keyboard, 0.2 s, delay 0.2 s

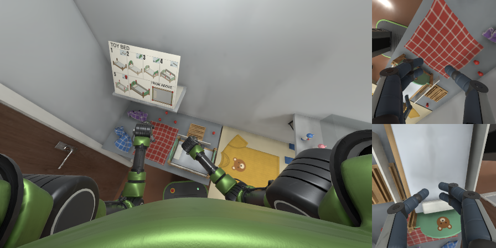R 35 941 288, -4 99 -13, -31 -13 -94, 19, tips 0 -19 146, 12 17 147, -12 17 146. L -232 832 354, 0 100 0, -27 0 96, 42, tips 0 30 145, 12 -29 147, -12 -29 147. Base. Camera 1066, 0 88 47, 100 0 0

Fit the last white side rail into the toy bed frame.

R> d9 f10 w36 x1
